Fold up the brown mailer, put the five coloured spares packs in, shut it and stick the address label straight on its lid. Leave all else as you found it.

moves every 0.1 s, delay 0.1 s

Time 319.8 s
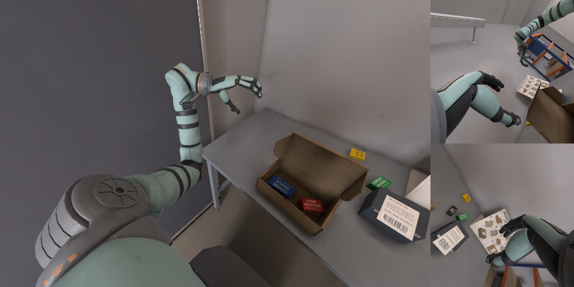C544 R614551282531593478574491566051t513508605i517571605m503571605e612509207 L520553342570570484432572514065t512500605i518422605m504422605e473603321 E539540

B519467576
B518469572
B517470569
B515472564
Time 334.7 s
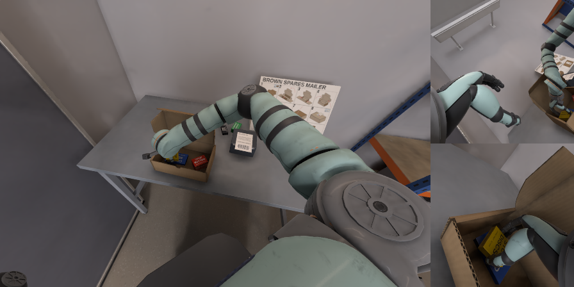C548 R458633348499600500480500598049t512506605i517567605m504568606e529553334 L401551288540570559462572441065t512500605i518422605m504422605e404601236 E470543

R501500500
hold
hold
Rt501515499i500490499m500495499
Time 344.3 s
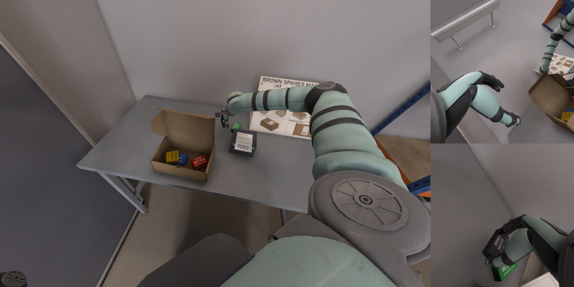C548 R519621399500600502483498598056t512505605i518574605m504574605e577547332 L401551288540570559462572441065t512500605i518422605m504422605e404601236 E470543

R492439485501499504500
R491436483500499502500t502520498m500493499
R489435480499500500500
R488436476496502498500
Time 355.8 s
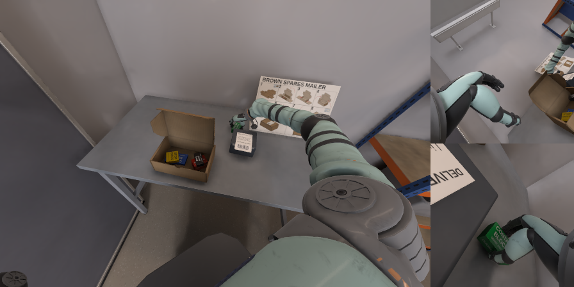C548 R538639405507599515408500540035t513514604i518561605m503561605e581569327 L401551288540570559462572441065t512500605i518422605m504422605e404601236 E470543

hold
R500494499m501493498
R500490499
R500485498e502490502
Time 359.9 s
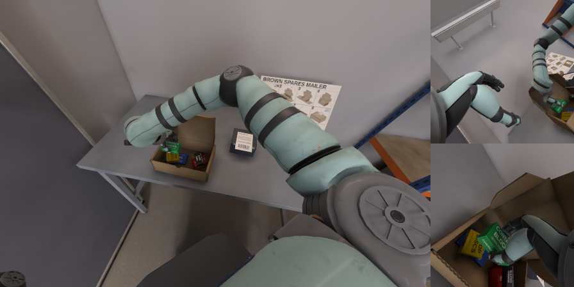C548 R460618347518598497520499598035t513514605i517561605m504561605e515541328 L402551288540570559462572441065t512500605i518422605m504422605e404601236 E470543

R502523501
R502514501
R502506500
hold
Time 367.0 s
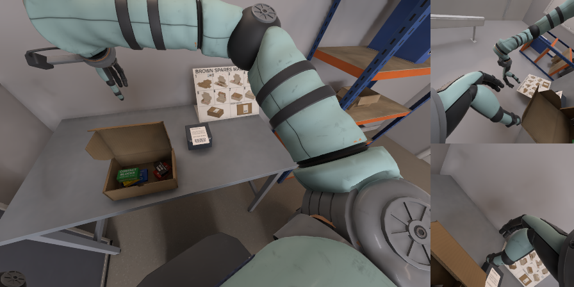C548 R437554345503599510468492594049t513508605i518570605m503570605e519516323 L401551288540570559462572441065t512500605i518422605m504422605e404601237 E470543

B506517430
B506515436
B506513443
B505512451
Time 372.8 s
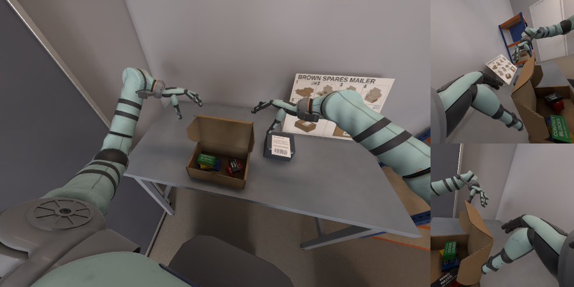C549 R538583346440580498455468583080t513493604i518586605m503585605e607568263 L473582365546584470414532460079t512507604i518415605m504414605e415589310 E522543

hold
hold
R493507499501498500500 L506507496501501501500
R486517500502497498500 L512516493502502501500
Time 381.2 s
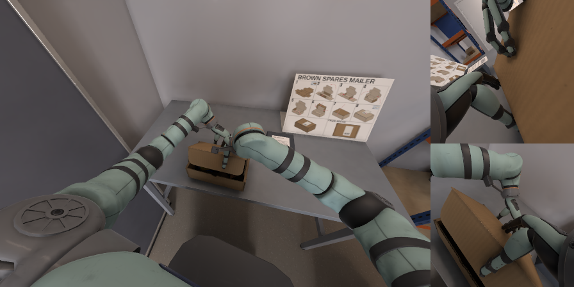C549 R504610330473596493500507600081t514489603i517586605m503586605e578586273 L505629356504597474404510525080t511508604i516415605m504414605e442594315 E522543

R501514498512501500500t498510503i500497501 Lt504499501
R500515495515500500500t498510503m500497501
R500514491515499500500m500498500 Lt505499501
R499511490514498501500 Lt506498501
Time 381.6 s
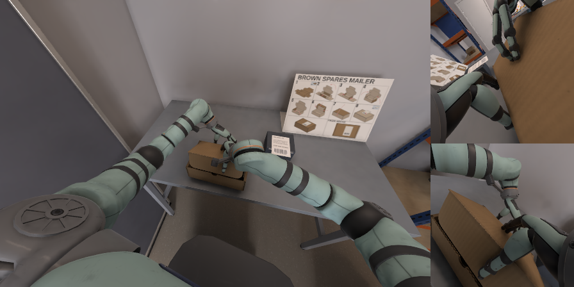C549 R504614330473596510501490599081t515486602i517584606m503586605e580593268 L506629356504597474404510524080t509508604i514415605m503414605e443594316 E522543

R499508494509499501500 Lt506498501i504499501
Rt497507502i500497501m500496501 Li505499501
R500504499500499500500i500496501m500495501 Lt505498501i505500500
Li505500500
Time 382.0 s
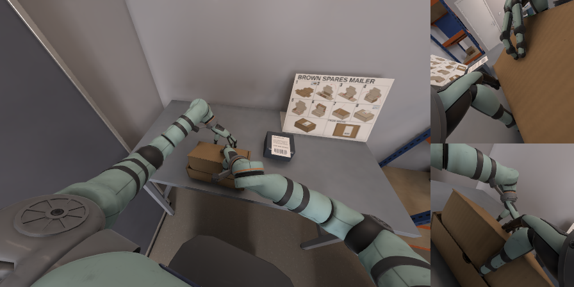C549 R503616327472593523500476597081t515490604i517586605m503587605e582598263 L505629356504597474404510525080t512508604i516414605m504414605e442594315 E522543

Lt505498501
R501497500495499500500 L500499497
R502492502490499500500 Li505500500
R502490503489499500500t498505501
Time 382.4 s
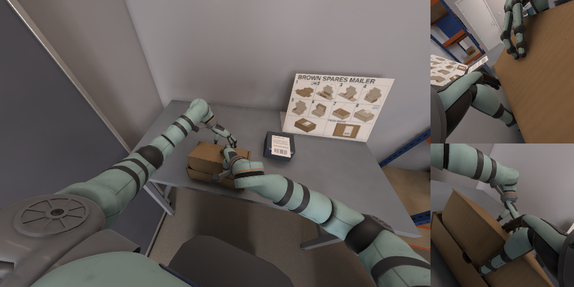C549 R503616327473594522499477597081t515491604i517585605m503587605e582597263 L505629356504597474404510525080t513507604i517414605m504414605e442594315 E522543

R502490502489499500500
R502490503489499500500
R503491505490499500500i500497501m500497500 Lt501499500
R503495507490499500500 Li502500500
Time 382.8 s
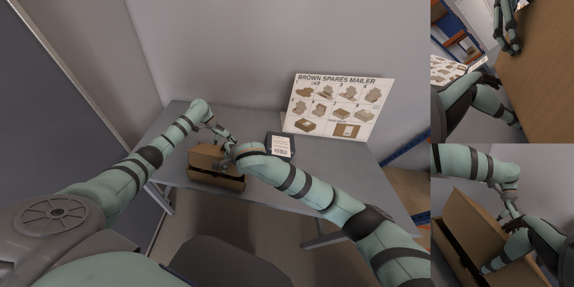C549 R504612328472596507499493600081t515491604i518585606m503585605e580592268 L505629356504597474404510524079t515506605i520414605m504414605e442594315 E522543

R504499509491500500500t497503501i500499500m500499500 Lt500499500i501500500
R505502510492500500500t497502501
R504505510492500500500i500501500m500500501 Lt501500500
R503507507t498505501i500502499 Lt501500500
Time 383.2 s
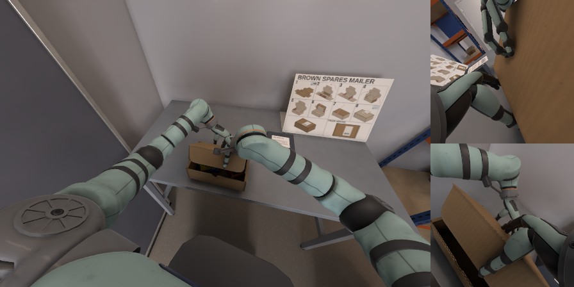C549 R505610332472596496498504600081t515488603i518584606m504585605e579588272 L505629356504597474404510524079t513506604i516414605m504414605e442594316 E522543

R503507504t498510503i499499500m500499500 Li505500500
Rt498511503 Lt503500500i505501501
hold
R502507501498499500500 Lt504501500i506502501
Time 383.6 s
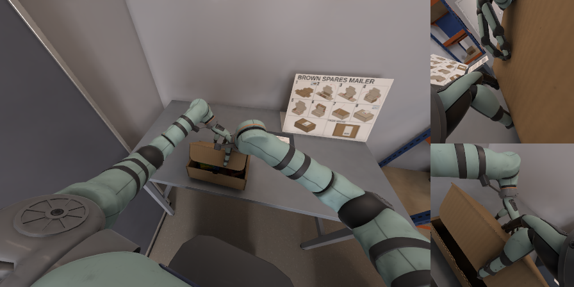C549 R505610333472596493499507600081t516486602i518584606m504585605e578586273 L505629356504596474403510524079t511506604i515414605m504414605e443594316 E522543

R501508498503498500500t497508502i499499500
R500510494508498500500t497506502i499500500m499499501 Lt504500500i507502501
R501511494509498500500t497504502i500501500m500500501 Lt504500500i507502501
R501512495509499501500i500502499 Lt504499500i507502501
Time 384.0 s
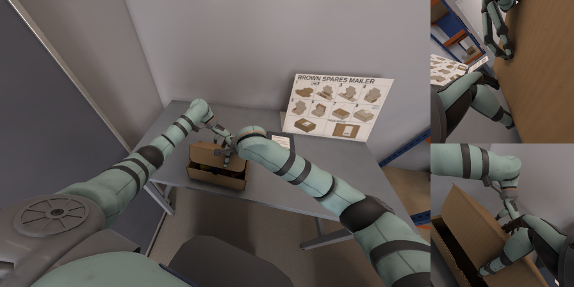C549 R505611332473596500497499600081t516488603i517584606m504585605e579589271 L506629356504596474403510524079t512507604i516415605m504414605e443594316 E522543

R502513496508499501500t497505502
R502513498508499501500t497511503i500498501m500498500 Li507502501
R502513499508498501500t497512503i500497501m500497500 Lt504498500i508502501
R502512499508498501500 Lt504497500
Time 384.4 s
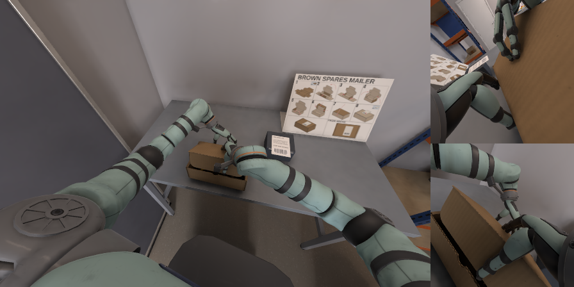C549 R505614330473595515497484599081t516485602i517585605m503587605e581595266 L506629356504597474403510524079t513506604i516415605m504414605e442594316 E522543

R502510500
R502507502501499501500
Li509502501
Lt504498501
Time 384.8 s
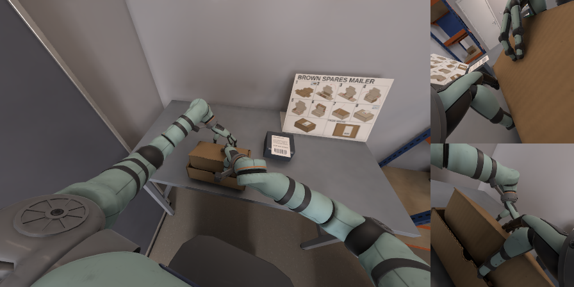C549 R504616329472593523496475597081t517487602i517586605m503587605e582599262 L505629357504596474403510523077t513504604i516415605m504414605e442594316 E522543

Li510502501
R503505504497499501500t496511504
R503505502494499501500 Lt504498500
R502504499492498500500
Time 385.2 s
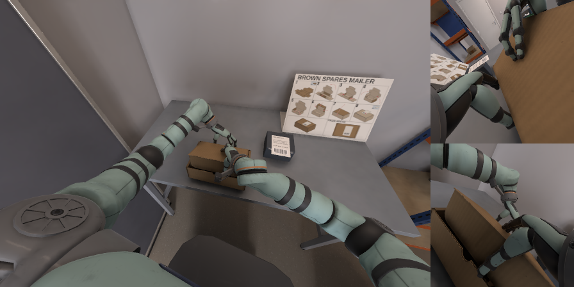C549 R504617329472593522496476597081t517489603i517586605m503588605e582599262 L506629357504596474403510523077t513505604i517415605m504414605e442594316 E522543

R502504497491498500500t496508502 Li510502500
R501505496491499500500
R501505496492499500500e502494505
R500506495492498500500
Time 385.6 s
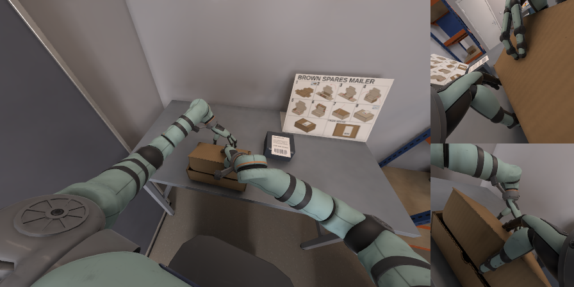C549 R504616327472595515496483598081t516492604i518587605m504590604e582598263 L506629356504597474403510523076t516503604i520414605m504414605e442594316 E522543

Lt498503501i506502501
Rt498505501 Lt497504501
Rt498505501 Lt497503500
Rt498504501i500496501
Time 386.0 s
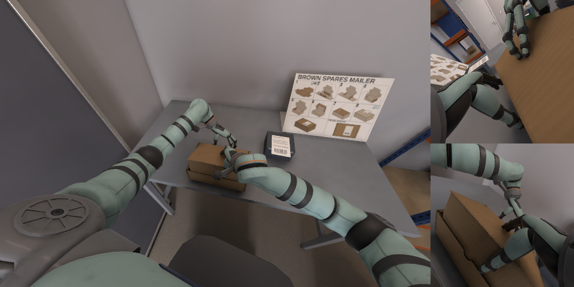C549 R504616325472595512495486599081t515493604i518587605m504590604e582596264 L505629356504597474403510523079t514506605i521415606m504414605e442594315 E522543

R501504499495500500500t498503501i500497501m499494502 Li504501500
R500504498t497501501i500498501m499495502
R500505497494499500500t498499500i499501500m499498502 Li503500500
R500505497493499500500t498498499i499502499m499499501
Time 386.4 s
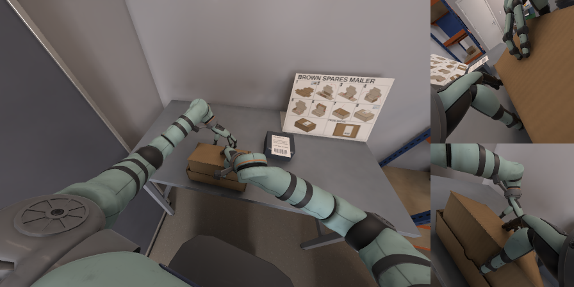C549 R504616325472595511495487599081t514492604i518587605m504591604e582596264 L505629356504597474403510524079t513507604i521416606m504414605e442594315 E522543

R499504497494500500500 Li502499499
R499503497495500500500m499498501
R499502496496500500500m499497501 Li501499499
R499501497497500500500
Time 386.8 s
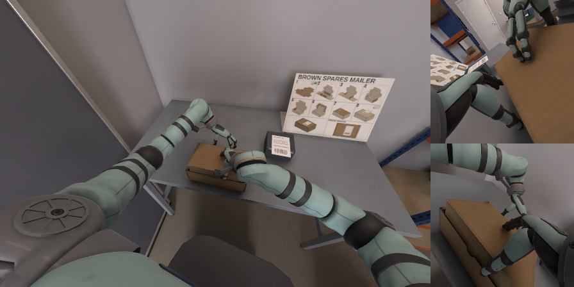C549 R504618324473596505495493600081t513490603i518589604m504592604e581596264 L505629355504596474404510524079t513507604i521416606m504414605e442594315 E522543

R500500498 Li500498498
Rm499495502 Li500497498
Rm498494502 Li499497498
Rm498493502 Li499497497
Li498495497
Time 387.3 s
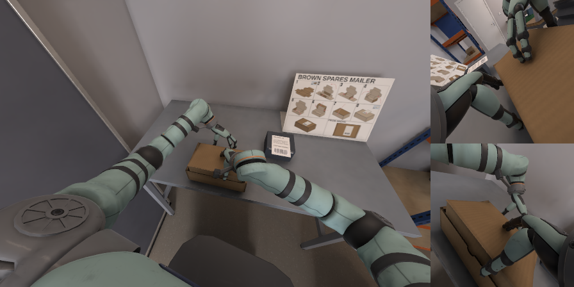C549 R504618323473596504495494600081t513490603i518589604m504593605e581596265 L505629355504596474404510525078t513507604i520417606m504414605e442594315 E522543

Li498495497
Rm499492501 Li499498500
Li499501502
Rm499491501 Li500503502
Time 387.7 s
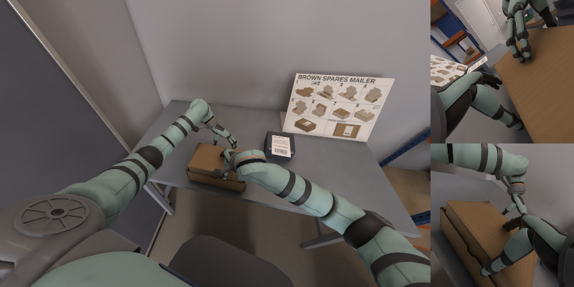C549 R504618324473596504495494600081t513490603i518589604m503592605e581596265 L505629355504596474404510525080t513507604i518411603m504414605e442594315 E522543

hold
Rm499492502
Rm499492502
Rm499491502
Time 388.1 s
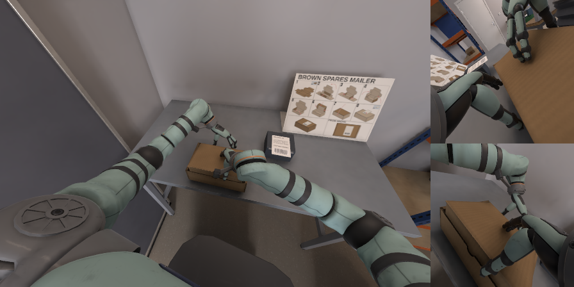C549 R504618324473596504495494600081t513490603i518589604m503591605e581596265 L505629355504596474404510525080t513507604i518414605m504414605e442594315 E522543

hold
hold
hold
Rm499494501
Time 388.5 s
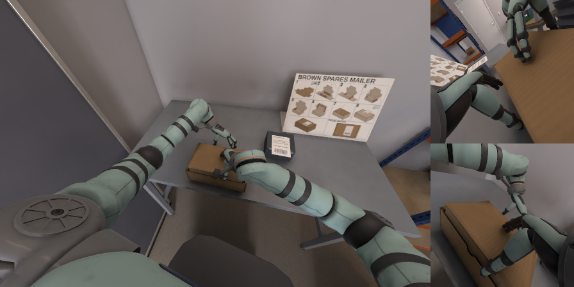C549 R504618324473596504495494600081t513490603i518589604m503589606e581596265 L505629355504596474404510525080t513507604i518414605m504414605e442594315 E522543

hold
hold
hold
Rm500495500
hold
hold
hold
hold
Rm499496501
hold
hold
Rm500497501
hold
hold
hold
hold
Rm500497500
Rm500498500
hold
hold
Rm499498501
hold
Rm499498501
hold
hold
Rm500499500
hold
hold
Rm500499501
hold
hold
hold
hold
Rm499500500
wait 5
Rm500501500
Rm500501500
hold
hold
hold
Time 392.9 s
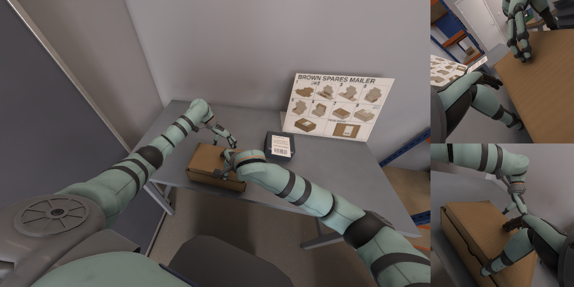C549 R504618323473596504495495600081t513490603i518589604m504590605e581596265 L505629355504596474404510525080t513507604i518414605m504414605e442594315 E522543

hold
hold
Rm500499500
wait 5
R500501501495499500500
R500503505491499500500
R502503510493500500500
R503501513
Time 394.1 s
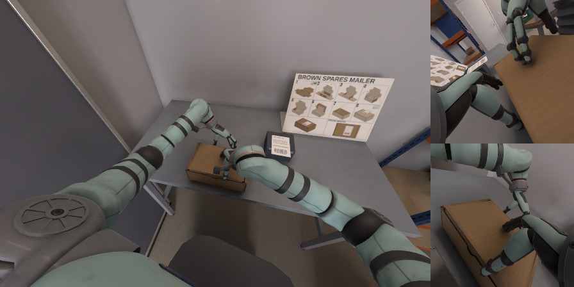C549 R503619324473596497494501600081t513490603i518589604m504589605e580594266 L505629355504597474404510525080t513507604i518414605m504414605e442594315 E522543

R504502510503500500500m499502500
R503503506507500501500
R502503502m499504500
R502499500
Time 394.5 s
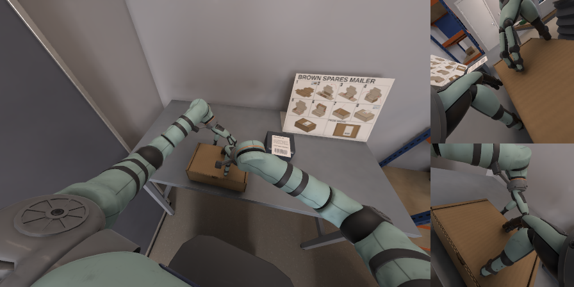C549 R505620329472596500494498600081t513490603i518589604m504588605e580594266 L505629355504596474404510525080t513507604i518414605m504414605e442594315 E522543

R506485499498500500500
R510470498496500500500
R511463496495500500500m500499500
R510464496496500499500 L500497499
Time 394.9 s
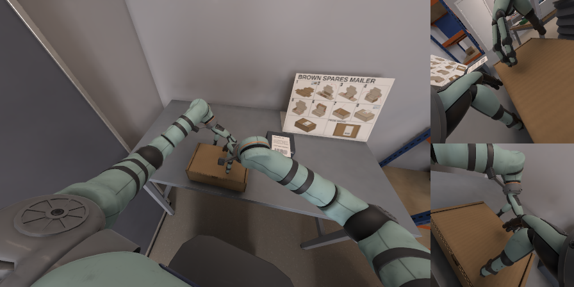C549 R507614329472596499495500600081t513490603i518589604m503591605e582591267 L505629355504596474404510525080t513507604i518414605m504414605e442594315 E522543

R506477497497500499500 L496489505500497500500
R502491498 L492479510500495500500
R500498499500500500500 L485468509
R500499499 L480458504501498500500
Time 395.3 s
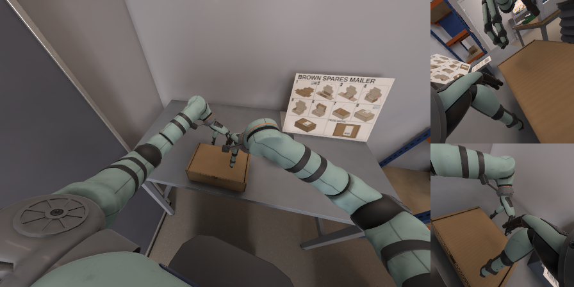C549 R510604328473596494495505600081t513490603i518589604m503590605e584585271 L503625358505596474403510521080t513507604i518414605m504414605e440592316 E522543

L477453500e480483507
L478455499e484482506
L487472499
L496490499
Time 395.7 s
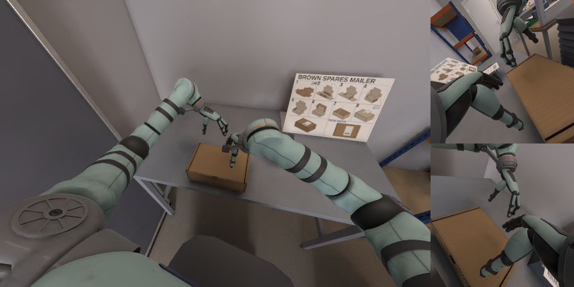C549 R510604328473596495495504600081t513490603i518589604m503590605e584586270 L494606359505597475402510519080t513507604i518414605m504414605e431585319 E522543

hold
hold
hold
hold
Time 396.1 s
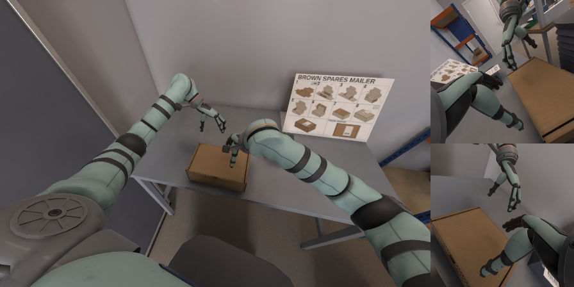C549 R510605328473596494495504600081t513490603i518589604m503590605e584586270 L493604360505597475402510519080t513507604i518414605m504414605e430584319 E522543

hold
hold
hold
L501498498
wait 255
R517491497510501499500t500509501i500492501m500496500 L494497494503499501500t500495500i500503500m500504500
R533484495520502497500t500515501i500486501m500490500 L487496489505497501500t500490500i500509500m500509500
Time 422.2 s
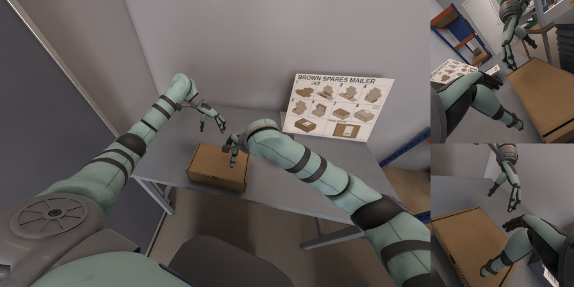C549 R510605328473596495495504600081t513490603i518589604m503590605e584586270 L493604359505597475402510519080t513507604i518414605m504414605e430584319 E522543

R538486493523503496500t500516501i500485501m500488500 L485495486506497501500t499488500i500511500m500512500
R538492493523505496500t500514500i500487500m500488500 L485495487507497502500t499489500i500510500m500512500
R537497494522506495500t500513500i500487500m500488500 L485495488506497502500t500489500i500511500m500512500
R536501495522507494500t500512500i500488500m500488500 L484496488506497502500t500494500i500509500m500505500
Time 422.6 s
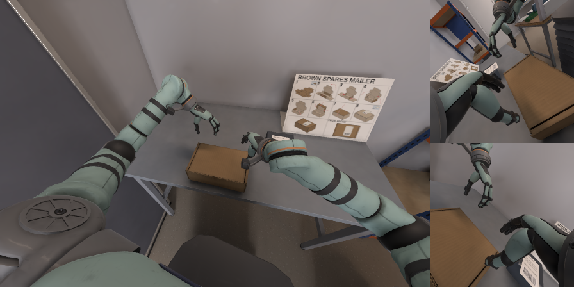C549 R525600328478594527499473596057t513506604i517573605m503578605e597591260 L487603355504599485401506516056t513495605i518426606m504426605e421586315 E522543

R534503496521509494500t500506500i500495500m500488500 L484496489506497502500t500495500i500504500m500505500
R533506495520511494500t500504500i500495500m500493500e514515468 L485496488506497502500t500499500m500501500
R534514495520512493500t500502500m500495500 L485496488506497502500t500493499i500503499m500504499
R534522496519513493500t500501500i500498500m500500499 L486496489506497502500t500500499i500502500m500501500
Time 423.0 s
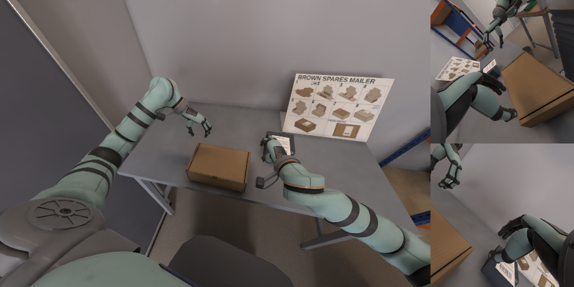C549 R541601327491582556507444583035t513516604i517563605m503564605e605598245 L479602351501600495401502511042t513488605i518433606m504433605e411587309 E522543

R531526496518513493500t500507499i500495499m500497499 L492497492t500493499i500506499m500503499
R527527496517512493500t500501500i500499500m500499500e495517476 Lt500502500i500499500m500500501
R523527497515512493500t500507499i500495499m500497500e492515482 L500499499500500500500
R518524498513511494500t500498501i500502501m500499501e488515487 Lm500499500
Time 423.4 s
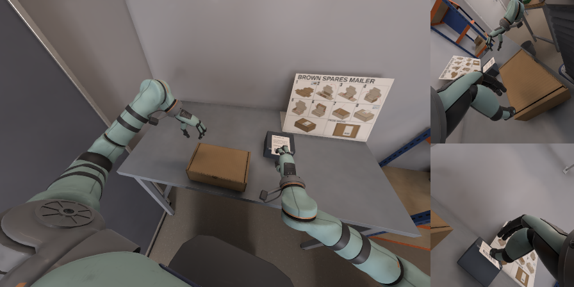C549 R555611327512564576514423563027t513520604i517558605m504562604e605606232 L475601348500600500400500508035t513484604i518437605m504435605e407587306 E522543

R509514498508506496500
R503504498503502498500
Rt500498500
hold
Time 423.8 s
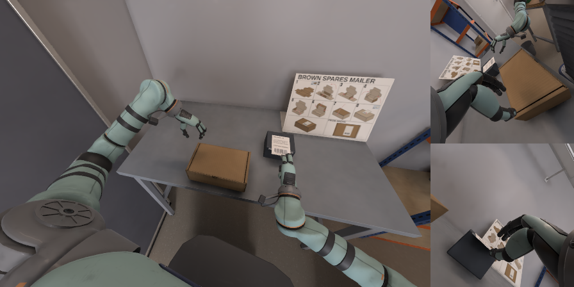C549 R560618326523553582514415551029t513519605i517560606m504561605e602610228 L475601348500600500400500508040t513487604i518434605m504435605e406587306 E522543

R501499500
R503502507
R505506515
R506507518
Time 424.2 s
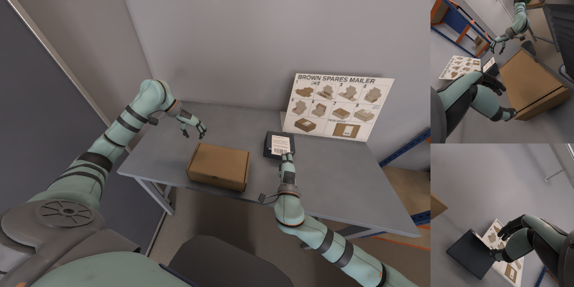C549 R561619329523553582514415551030t513518605i517560606m504561605e601609229 L475601348500600500400500508040t513487604i518434605m504434605e407587306 E522543

R506507518500501500500
R506505516
R505503513e498496512
R504502512e499495511
